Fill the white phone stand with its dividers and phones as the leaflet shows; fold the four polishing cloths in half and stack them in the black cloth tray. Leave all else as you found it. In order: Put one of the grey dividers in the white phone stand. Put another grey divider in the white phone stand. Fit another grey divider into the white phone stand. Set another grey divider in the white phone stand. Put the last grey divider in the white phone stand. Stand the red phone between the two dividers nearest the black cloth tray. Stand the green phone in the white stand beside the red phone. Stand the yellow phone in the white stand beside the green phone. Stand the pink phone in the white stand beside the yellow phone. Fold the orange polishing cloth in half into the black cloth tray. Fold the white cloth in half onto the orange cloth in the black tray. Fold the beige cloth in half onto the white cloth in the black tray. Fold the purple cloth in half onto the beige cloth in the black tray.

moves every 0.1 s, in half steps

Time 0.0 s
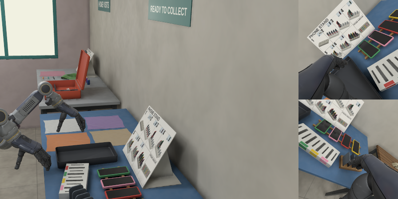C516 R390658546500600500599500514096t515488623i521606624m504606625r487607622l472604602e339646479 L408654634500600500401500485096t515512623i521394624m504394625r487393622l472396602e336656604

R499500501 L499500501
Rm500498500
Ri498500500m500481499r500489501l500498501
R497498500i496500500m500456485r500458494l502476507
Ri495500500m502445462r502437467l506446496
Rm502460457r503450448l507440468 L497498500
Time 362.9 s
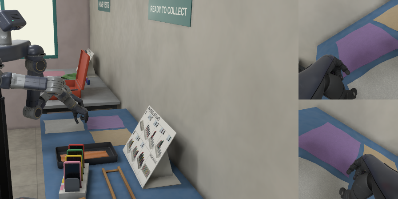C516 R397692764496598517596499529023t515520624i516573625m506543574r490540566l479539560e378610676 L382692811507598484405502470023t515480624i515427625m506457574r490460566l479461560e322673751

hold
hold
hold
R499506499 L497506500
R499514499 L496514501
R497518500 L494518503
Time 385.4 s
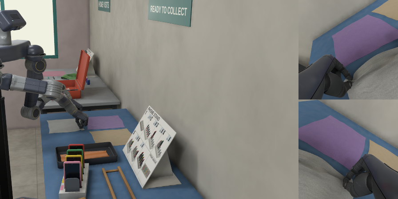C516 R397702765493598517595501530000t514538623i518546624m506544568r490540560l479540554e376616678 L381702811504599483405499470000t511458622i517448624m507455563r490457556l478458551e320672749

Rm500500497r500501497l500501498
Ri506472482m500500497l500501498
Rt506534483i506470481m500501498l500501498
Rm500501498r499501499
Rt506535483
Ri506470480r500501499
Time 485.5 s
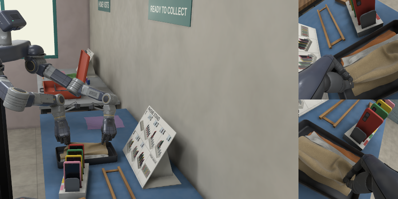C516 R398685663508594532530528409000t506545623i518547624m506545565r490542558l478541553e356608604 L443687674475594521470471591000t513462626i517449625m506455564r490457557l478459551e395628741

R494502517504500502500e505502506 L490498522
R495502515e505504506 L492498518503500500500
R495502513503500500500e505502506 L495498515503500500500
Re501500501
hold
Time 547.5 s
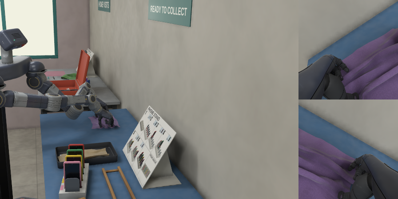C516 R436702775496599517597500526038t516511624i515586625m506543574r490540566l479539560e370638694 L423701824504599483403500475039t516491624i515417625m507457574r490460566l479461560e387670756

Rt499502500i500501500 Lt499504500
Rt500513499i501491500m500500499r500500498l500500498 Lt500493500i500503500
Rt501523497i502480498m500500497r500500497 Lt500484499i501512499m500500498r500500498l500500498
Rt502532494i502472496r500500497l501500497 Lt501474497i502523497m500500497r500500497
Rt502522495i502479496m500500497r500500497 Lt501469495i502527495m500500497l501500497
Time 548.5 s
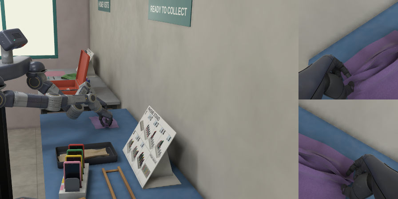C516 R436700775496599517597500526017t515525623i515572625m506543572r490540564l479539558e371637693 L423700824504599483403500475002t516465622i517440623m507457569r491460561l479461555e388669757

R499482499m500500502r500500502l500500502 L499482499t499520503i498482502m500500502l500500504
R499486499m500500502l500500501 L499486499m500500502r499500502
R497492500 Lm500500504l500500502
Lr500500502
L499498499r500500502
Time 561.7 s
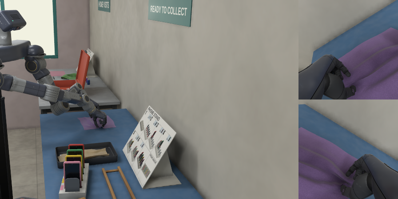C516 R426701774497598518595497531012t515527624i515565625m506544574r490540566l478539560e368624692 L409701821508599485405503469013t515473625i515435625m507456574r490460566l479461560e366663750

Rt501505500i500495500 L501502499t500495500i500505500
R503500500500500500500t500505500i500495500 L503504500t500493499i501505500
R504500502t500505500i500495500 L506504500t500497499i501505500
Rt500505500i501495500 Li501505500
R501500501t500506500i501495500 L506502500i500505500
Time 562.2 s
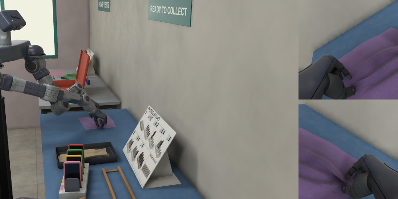C516 R427701775497598518595497531005t515530625i516558626m506544574r490540566l478539560e368624693 L410701821507599485405502469010t515474625i516442626m507456574r490460566l479461560e367663751

R504500502t501507499i501495500 L506502500t500497499i500505500
R504498502t500503499i500495500 Li500505500
R503498500t500501499i500495499 L503498500i501505500
R500496500i501494499 Lt500497500i501506499
R499494499i501495499 L500496500i501506498
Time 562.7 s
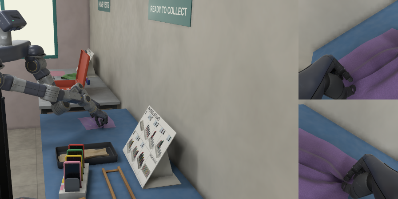C516 R428701775497598518595497531000t515533624i517551625m506544574r490540566l478539560e367625693 L411701822507599485405502469004t515472625i517450625m506456574r490460566l479461560e367662751

Lt500494499i501505498l500500499
Rt500504499 Lt500488497i501508497m500500497r500500497l501500497
R499498499t501510498i501493498m500500498r500500498l501500498 Lt501486496i502510496
Rt501515496i502488495m500500497r500500497l501500497 Lt500497501i500498501m500500501r500500501l500500501
Rt501515496i502487495m500500497r500500497 Lt500498501i499498501l500500502
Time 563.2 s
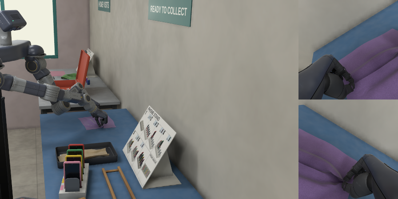C516 R428701775497598518595497531000t515535624i517550625m506544572r490540564l479539558e368624693 L411701822508599485405503469000t515466624i518453624m506456573r490460565l479461559e367662751

Rm500500497r500500497l501500497 Lt500496501
Rm500500497r500500497 Lt500494500
Rt502516495i503486494m500500497r500500497l501500498 Lt500497500i499497501
Rm500500497r500500497l500500498 L497494497t500505500i498486501
Rm500500497l500500498 L497490497t500507499
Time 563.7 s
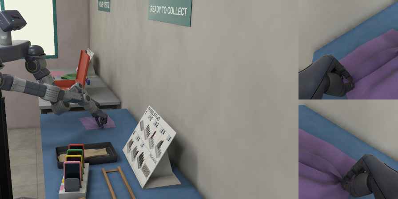C516 R428701775497598518595497531000t515536624i517551625m506544567r491540560l479539554e368624693 L411700822508599485405503469000t515465625i516444626m506456574r490460566l479461559e367662751

Ri502485494m500500497r500501497l500500498 L496490498502500496500t501506500
Rm500500497l500501498 L493490498503500492500t501502500
Rm500500497 L486492497503500489500
Rm500501498r499501499 L485496495504500483500e485506487
Rl500501499 L485498495505500482500
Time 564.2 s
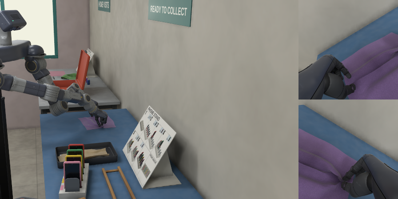C516 R428701775497598518595497531000t516535625i520550625m506545563r490541557l479540552e368624693 L409698821518598488406514469007t515469625i515438626m507456575r490460566l479461559e365664749

Rr499501499 L483498494505500482500
Rr500501499l500501499 L485500495505500485500
Rr500501499l500501499 L487504498503500489500
Rr500502499 L490508498502500493500
L494510497
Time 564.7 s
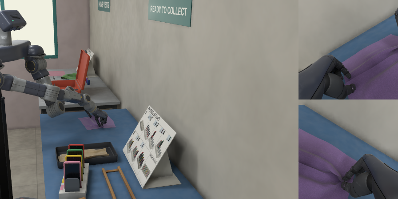C516 R428701775497598518595497531000t516535625i520550625m506545563r490543556l478542551e368624693 L406700821528595491408525470007t515469625i515438626m507456575r490460566l479461559e360665746

L496508498
L496504498
L496502498t499500500
L494502497t499501500
L492502497
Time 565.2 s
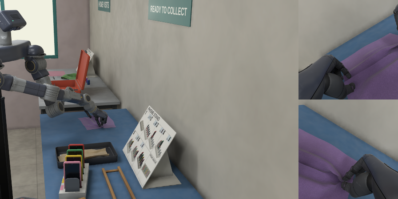C516 R428701775497598518595497531000t516535625i520550625m506545563r490543556l478542551e368624693 L406701820528595491408525470004t515466624i515438626m507456575r490460566l479461559e359665745

L492500497t499503500
L489500497
L487500495t499505501
L485500495
L486500494t499505501
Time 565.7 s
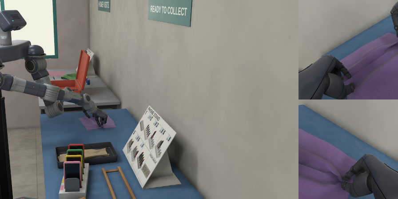C516 R428701775497598518595497531000t516535625i520550625m506545563r490543556l478542551e368624693 L403701819529595491408525470005t515466624i515438626m507456575r490460566l479461559e358666744

L487500495t499505501
L486500497t499506501
L486500497
L489500497t499507502
hold
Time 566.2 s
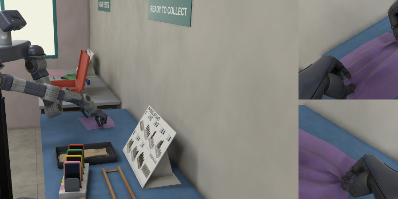C516 R428701775497598518595497531000t516535625i520550625m506545563r490543556l478542551e368624693 L401701819529595491408525470006t515467624i515438626m507456575r490460566l479461559e358666743

L496500498
Lt499507501
L496502498
Lt499507501
L496496498t499508501
L497490500
L500486500500500503500t500506501
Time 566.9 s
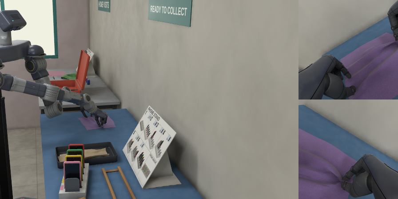C516 R428701775497598518595497531000t516535625i520550625m506545563r490543556l478542551e368624693 L400699819528596491408524470012t514474625i515438626m507456575r490460566l479461559e357666743

L504486499500500506500t501499500
L510492502498500510500t501495500
L517498504494500514500t501494499
L518502505494500517500
L518502505495500515500
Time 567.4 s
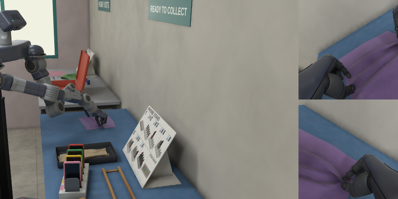C516 R428701775497598518595497531000t516535625i520550625m506545563r490543556l478542551e368624693 L404699820516598487406511469007t515469624i515438626m507456575r490460566l479461559e359666747

L510506502497500511500
L503510500
L497512500
L496508498
L500504500
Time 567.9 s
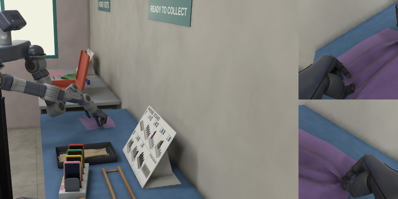C516 R428701775497598518595497531000t516535625i520550625m506545563r490543556l478542551e368624693 L405701820512598486405508469006t516468624i515438626m507456575r490460566l479461559e360666748

L503502500
L506502500
L507502502t499500500
L510502502t499498500
L511504503
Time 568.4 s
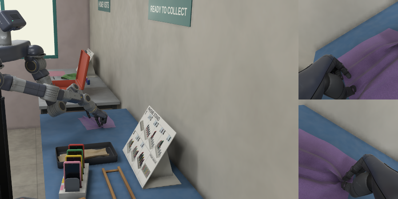C516 R428701775497598518595497531000t516535625i520550625m506545563r490543556l478542551e368624693 L406701821512598486405507469012t515474625i515438626m507456575r490460566l479461559e361665749

L511504503t499494499
L513504502t499492499
L514504503t499490498
L514504503t499490498
L513504502t499490498
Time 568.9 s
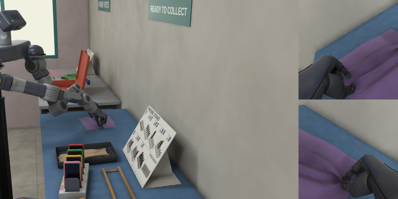C516 R428701775497598518595497531000t516535625i520550625m506545563r490543556l478542551e367624693 L409701821512598486405507469006t515468624i515438626m507456575r490460566l479461559e363665750

L510504502
hold
hold
hold
L501500501
L501496501
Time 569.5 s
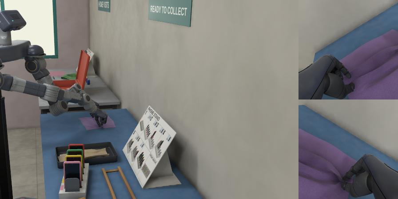C516 R428701775497598518595497531000t516535625i520550625m506545563r490543556l478542551e368624693 L410701822512598486405507469003t515465624i515438626m507456575r490460566l479461559e364664751

L500490500t500498499
L497486497t500506501i500497500
L497484497t501516501i500489500e509494498
L499486499i500489500
L501490499500500503500t500510500
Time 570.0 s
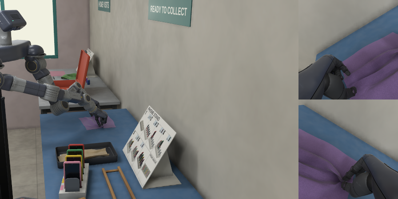C516 R428701775497598518595497531000t516535625i520550625m506545563r490543556l478542551e368624693 L411698822512598486405507469021t515478625i515428626m507456575r490460566l479461559e365663750

L503492500498500507500
L504494502498500507500
L504500502497500506500
L503506500498500504500
L499510499
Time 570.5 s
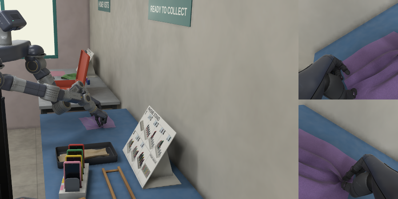C516 R428701775497598518595497531000t516535625i520550625m506545563r490543556l478542551e368624693 L412698822507598484405502469024t515480624i515427626m507456575r490460566l479461559e368662752

L497512497
L499510499
L499508499
L497506500
L497504500
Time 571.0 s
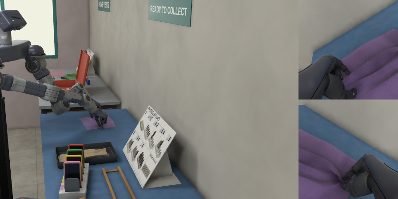C516 R428701775497598518595497531000t516535625i520550625m506545563r490543556l478542551e368624693 L412701822507599484405502469024t515480624i515427626m507456575r490460566l479461559e367663752

L499504499
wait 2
Lt500501500
hold
Lt500495500i500505500
Li500506500
